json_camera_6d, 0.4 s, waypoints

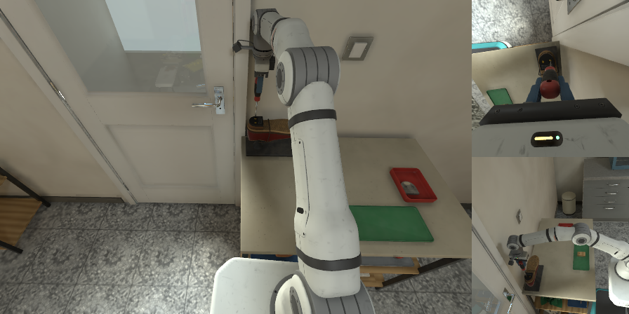R 90 -270 845, 0 60 80, 7 -80 60, 31. Base. Head 5 50. Camera 820, 0 -64 -77
{"arm": {"position": [0.090, -0.270, 0.845], "rotation": [-0.998, -0.051, 0.041, 0.066, -0.795, 0.603], "gripper": 0.031}, "base": [0.000, 0.000, 0.000], "head": [0.081, 0.880]}

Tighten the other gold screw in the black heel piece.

{"arm": {"position": [0.088, -0.266, 0.848], "rotation": [-0.783, -0.490, 0.384, 0.623, -0.624, 0.472], "gripper": 0.022}, "base": [0.000, 0.000, 0.000], "head": [0.082, 0.877]}
